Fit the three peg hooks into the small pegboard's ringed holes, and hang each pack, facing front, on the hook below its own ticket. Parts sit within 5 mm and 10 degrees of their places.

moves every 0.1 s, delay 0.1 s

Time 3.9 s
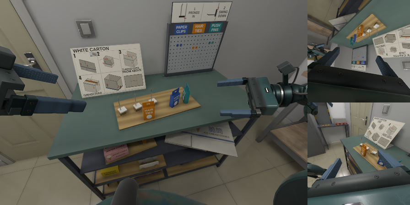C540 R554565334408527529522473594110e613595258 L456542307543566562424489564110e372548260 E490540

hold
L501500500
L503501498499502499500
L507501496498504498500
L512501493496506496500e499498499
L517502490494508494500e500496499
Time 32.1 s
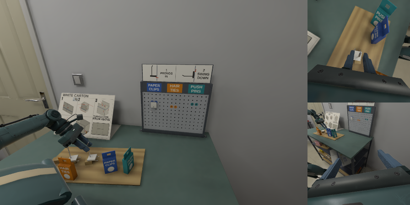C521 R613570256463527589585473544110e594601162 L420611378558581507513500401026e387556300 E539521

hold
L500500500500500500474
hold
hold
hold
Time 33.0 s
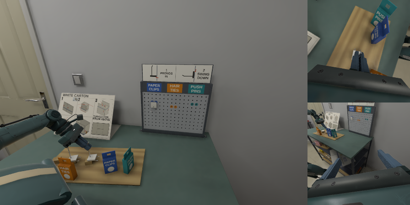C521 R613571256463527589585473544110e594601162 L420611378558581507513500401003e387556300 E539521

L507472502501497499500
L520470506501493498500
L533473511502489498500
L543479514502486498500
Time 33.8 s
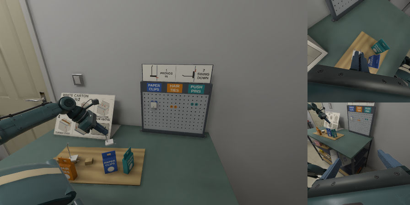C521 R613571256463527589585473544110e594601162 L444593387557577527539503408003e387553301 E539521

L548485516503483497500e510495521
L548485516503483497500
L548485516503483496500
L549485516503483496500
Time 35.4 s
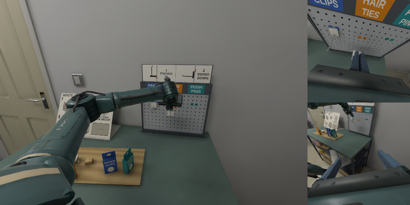C521 R613571256463527589586473544110e593601162 L525568413514561578598502481003e446543348 E539521

hold
hold
L500500500
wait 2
L503499510500499499500
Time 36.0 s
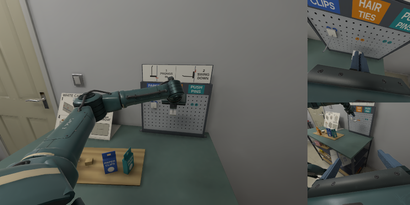C521 R613571256463527589585473544110e593601162 L527568414513561579599502483003e449542348 E539521

L506499521
L506500523
L504500518
L501499511
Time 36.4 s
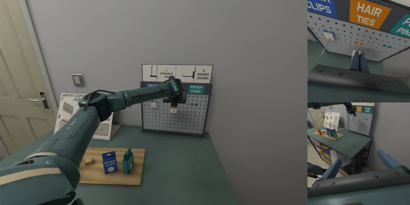C521 R613571256463527589585473544110e593601162 L529567421512561579599501484003e453542349 E539521

L501500505
L500500502
L500500501
hold
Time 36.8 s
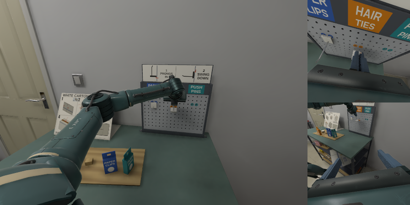C521 R613571256463527589585473544110e593601162 L530567424512560579599501484003e455543349 E539521

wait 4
L500500503
L500500505501500500500
L500500505
L500500504
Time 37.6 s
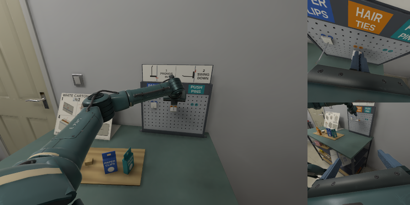C521 R613571256463527589585473544110e593601162 L530567425512560579599501484003e456543349 E539521

L501500504
L501500505
L501499505
L501499506
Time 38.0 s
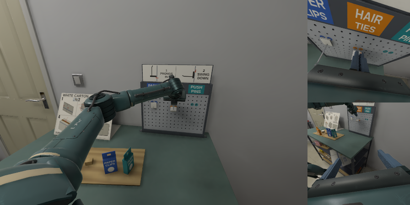C521 R613571256463527589585473544110e593601162 L530567427512560579599501484003e457543349 E539521

L501498506
L501499505
L501499503
hold
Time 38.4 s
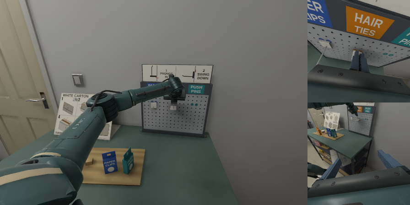C521 R613571256463527589585473544110e593601162 L530567430512560579599501484003e459543349 E539521

hold
hold
L499501499503500500500
L499502498507500499500
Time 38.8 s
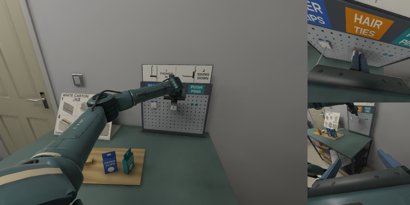C521 R613571256463527589585473544110e593601162 L530567430512559580599501484003e459543349 E539521

L499505497512500498500e487504500
L499506496515500497500
L499507494516500497500
L498507495516500498500
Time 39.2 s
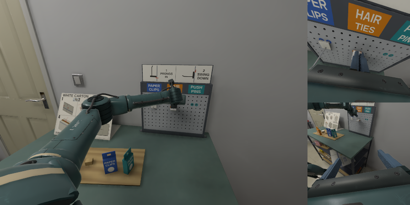C521 R613571256463527589585473544110e593601163 L530569428514543589599501484003e454545349 E539521

L498508496516500498500
L499509496517500497500
L499509497517500497500
L499509497517500498500
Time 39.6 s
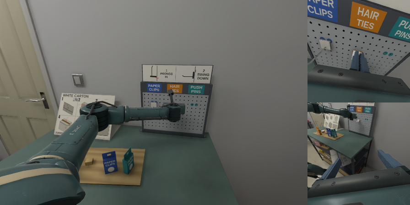C520 R613571256463527589585473544110e593601163 L530573426516519597599501484003e451551349 E539521

L499509498516500498500
L499509499516500497500
L499510500517500497500e507513499
L499511500517499497500
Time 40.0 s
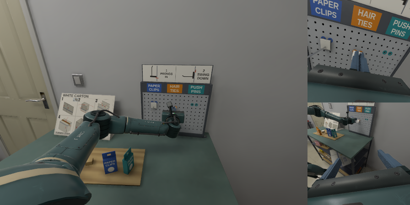C520 R613571256463527589585473544110e593601163 L529577424516494598599501484003e451558349 E539521

L499510501517499498500
L499511502516499498500
L499511503516500498500
L500512504516499497500
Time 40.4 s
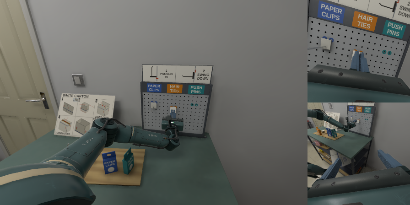C520 R613571256463527589585473544110e593601163 L529582424516468594599501484003e456565348 E539521

L500512505516499497500
L500511505515499498500
L499509505512499499500
L499507505508499499500
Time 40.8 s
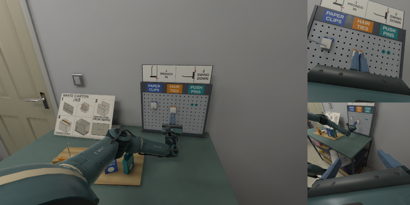C520 R613571256463527589585473544110e593601163 L529586424515445582599501483003e467575345 E539521

L500504504503499499500
L500502503500499500500
hold
hold
L500501503499499500523
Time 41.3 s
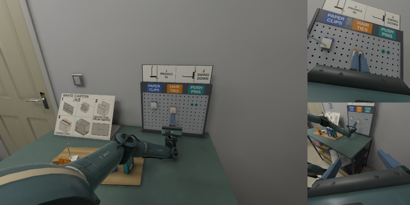C520 R613571256463527589585473544110e593601163 L529587424514440579599502483003e472579343 E539521

hold
hold
L500499501
hold
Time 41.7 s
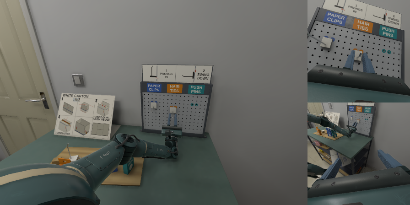C521 R613571256463527589585473544110e593601162 L529587425514440579599502484026e472579343 E539521

hold
L498500493
L496500480
L495499475496500501500e475488507
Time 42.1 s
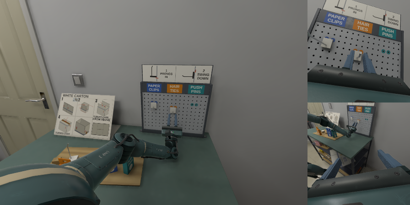C521 R613571256463527589585473544110e593601162 L529587422514441579599502484026e471578343 E539521

L496497479489500502500
L498495485484500502500
L499495491482500503500
L500496496482500503500
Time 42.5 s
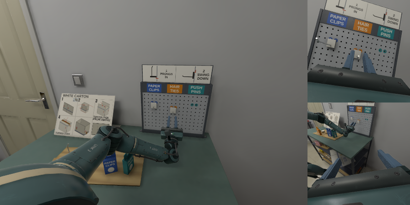C521 R613571256463527589585473544110e593601162 L527586414515456589599501484026e459572346 E539521

L500496496482500503500
L500496495482500503500
L499496495482500503500e486483502
L499496495482501503500e488481502
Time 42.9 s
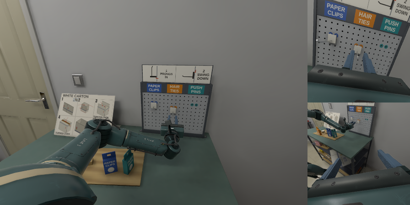C521 R613571256463527589585473544110e593601162 L527585412516483597599502484026e451566347 E539521

L499497495481500503500e490485501
L499497494481500503500e490487500
L499497494481500503500
L495497493482501503500
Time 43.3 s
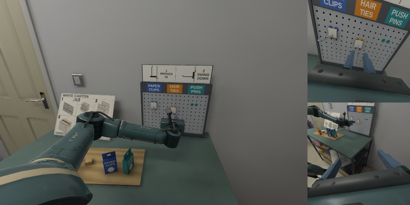C521 R613571256463527589585473544110e593601162 L527583410516512598599502483026e446559348 E539521

L487498492482502504500
L475500490485506505500
L461502489489510505500
L450503488492512505500
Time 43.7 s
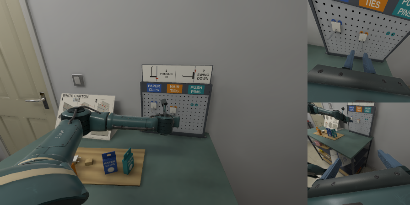C521 R613572256462527589585473544110e593601162 L519583406521536591597503477026e436554346 E539521

L448504488494512505500
L449505489495513505500
L449505489495513505500
L448505488495512505500
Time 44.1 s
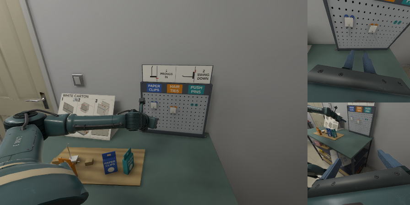C521 R613571256462527589585473545110e593601162 L496585400534546582590507458026e410551332 E539521

L449505488495512505500
L449505488495512505500e467498454
Re500500499 L449505488495512505500e474496455
L450505488495513504500e481491459
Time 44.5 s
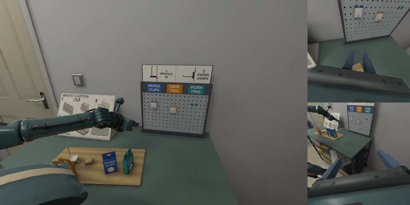C521 R613571256462527589585473544110e593601162 L473586395544555571581509442026e393549311 E539521

L452504489495512505500e486492466
L452503489495512505500e490499471
L451504487495513505500e491507473
L450505486495513505500
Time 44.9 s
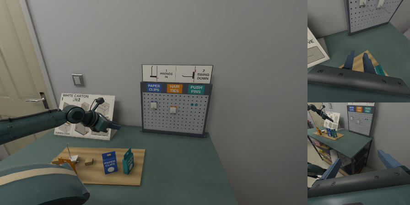C521 R613571256462527589585473544110e593601162 L451588390552563558569510428026e385547295 E539521

L449504487495513504500
L448504487495514504500
L449504487495514505500
L447505486495513506500
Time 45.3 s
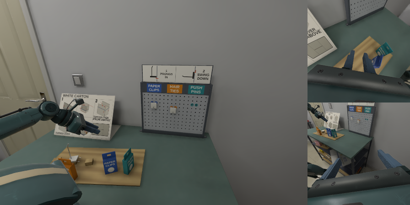C521 R613572256463527589585473544110e593601162 L429590384558570542553507415026e383552287 E539521

L448505487495512505500
L447504487495513505500
L449504488495513505500
L454504489495511505500
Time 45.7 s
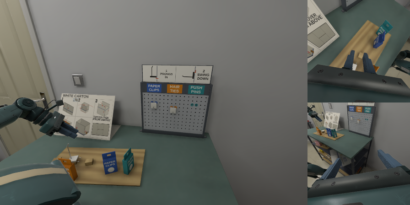C521 R613572256463527589585473544110e593601162 L405591378559577525535503406026e384552289 E539521

L464504491496508504500
L475503494497506504500
L487502498
L495501500
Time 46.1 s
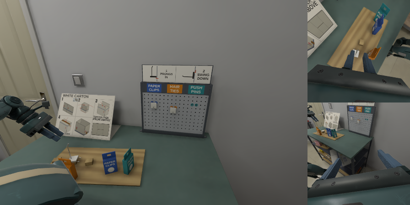C521 R613572256463527589585473544110e593601162 L391592374558581514524500403026e386551296 E539521

hold
hold
hold
L504512502500501500500
L507524503
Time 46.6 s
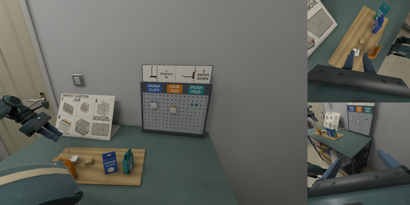C521 R613572256463527589585473544110e593601162 L391592374557581514524500403026e386550296 E539521

L510532504500501500500
L511535504500501500500
L510530503
L507522502
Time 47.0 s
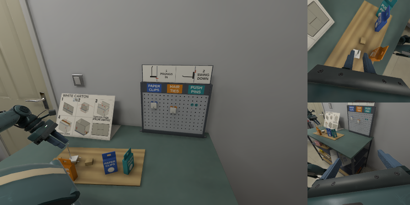C521 R613572256463527589585473544110e593601162 L394605376557581513523500403026e386553298 E539521

L503513501
L501505501
L500501500
L500501500
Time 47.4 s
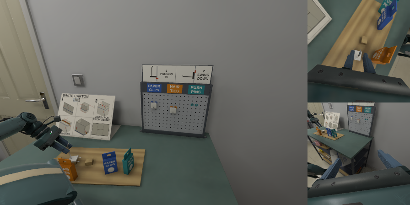C521 R613572256463527589585473544110e593601162 L396612376557581513522500403026e387554299 E539521

hold
hold
hold
L500500500500500500474
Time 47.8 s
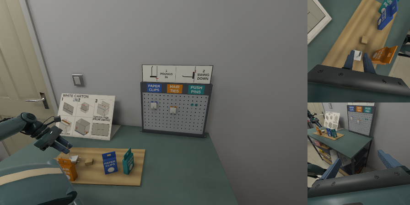C521 R613572256463527589585473544110e593601162 L396612376557581513522500403026e387554299 E539521

hold
hold
hold
hold
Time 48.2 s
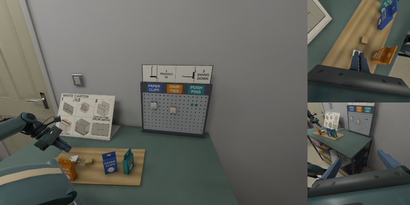C521 R613572256463527589585473544110e593601162 L396612376557581513522500403004e387554299 E539521

hold
L500492500
L500480499
L508472500500499500500
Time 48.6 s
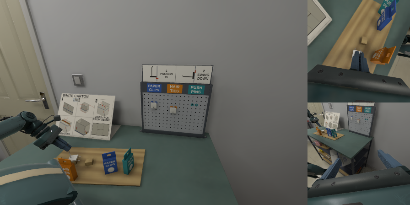C521 R613572256463527589585473544110e593601162 L396610376557581513522500403003e387554298 E539521

L521470503501496499500
L535474506501494498500
L545480507502492498500
L551484508502491497500
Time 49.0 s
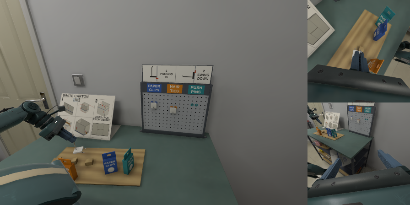C521 R613572256463527589585473544110e593601162 L408598378557580518529501404003e385552294 E539521

L551486508502491497500
L552487508502491497500
L552487508502491497500
L552486508502491497500
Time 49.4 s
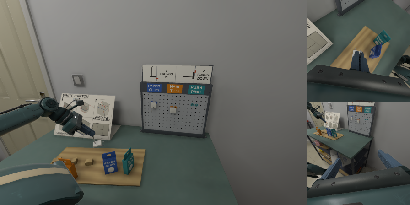C521 R613572256463527589585473544110e593601162 L430592382557577529542503409003e384551292 E539521

L551486508502491497500
L552486508502491497500e505499516
L551487508502491497500
L551486508502491497500
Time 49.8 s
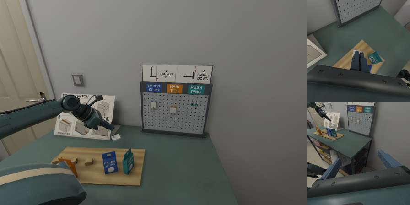C521 R613571256463527589585473544110e593601162 L453586386555574539554504416003e386548297 E539521

L551486508501491497500
L551486508502491497500
L551487508502491497500
L551486508502491497500
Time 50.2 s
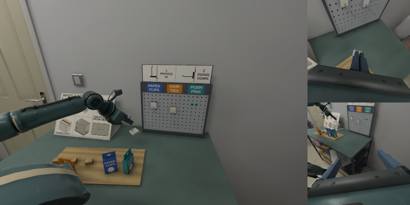C521 R613571256463527589585473544110e593601162 L476580389552570548565504424003e392547309 E539521

L551486508502490497500
L551486508502490497500
L551486508502490497500
L550486509502491498500
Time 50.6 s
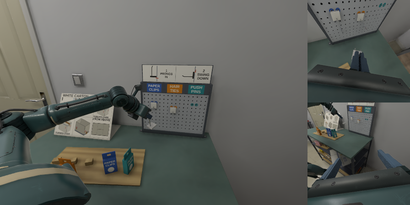C521 R613571256463528589585473544110e593601162 L498574393547567557575504434003e404549326 E539521

Re500500500 L551486508502491498500e547500534
L550486508502491497500
L551486508502491497500
L550487508502491497500
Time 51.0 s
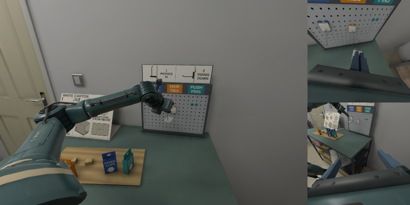C521 R613571256463527589585473544110e593601162 L520568397541564565583503445003e424550341 E539521

L548487507502491498500
L541489505502493498500
L531491504502495498500
L518494503501497499500
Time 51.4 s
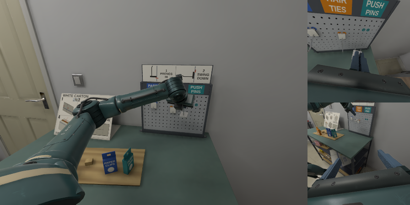C521 R613571256463527589586473544110e593601162 L540563399535560572589502455003e447549348 E539521

L507498501
hold
hold
hold
hold
